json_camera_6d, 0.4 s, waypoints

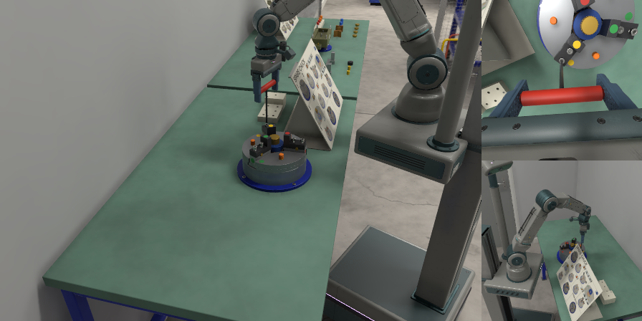R 83 -219 1410, 4 83 55, -56 47 -68, 95. Base. Camera 1679, -4 -84 -55
{"arm": {"position": [0.083, -0.219, 1.410], "rotation": [0.827, 0.283, -0.486, -0.561, 0.474, -0.678], "gripper": 0.095}, "base": [0.000, 0.000, 0.000]}

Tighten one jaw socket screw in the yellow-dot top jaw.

{"arm": {"position": [0.084, -0.211, 1.415], "rotation": [0.903, 0.211, -0.374, -0.428, 0.508, -0.747], "gripper": 0.085}, "base": [0.000, 0.000, 0.000]}
